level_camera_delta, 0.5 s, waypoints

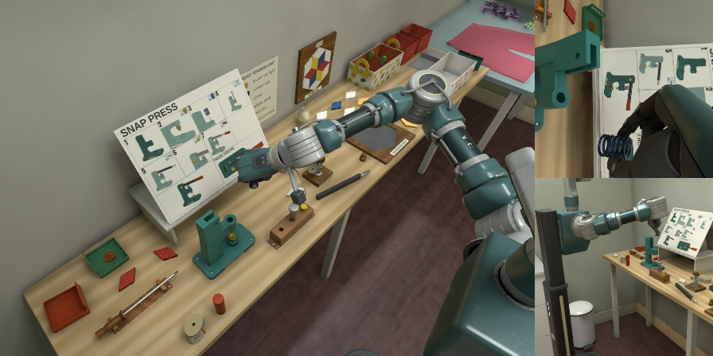R -32 673 595, -5 88 47, -99 0 -10, 10, tips 14 30 124, 15 64 125, 7 45 62, -10 42 56, -22 42 51. Base. Camera 1771, 1 75 67, 100 -1 0

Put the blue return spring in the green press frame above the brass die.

R493508498501484501490t502511497i502488497m500500500r500500500l500500500 B500500500
